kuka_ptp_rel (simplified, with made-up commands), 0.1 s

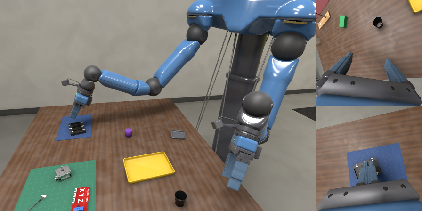R joints 17 38 77 -6 -87 -169, 704 -426 922, 42 -23 -88, -48 -88 0, 2. L joints 7 15 124 -1 -109 109, 554 280 965, 49 8 -87, -76 -44 -48, 94. Torso joints 621. Base. Camera 994 402 1372, -65 -62 -43, -71 70 5

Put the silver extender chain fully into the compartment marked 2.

R: GRIP(6.0)
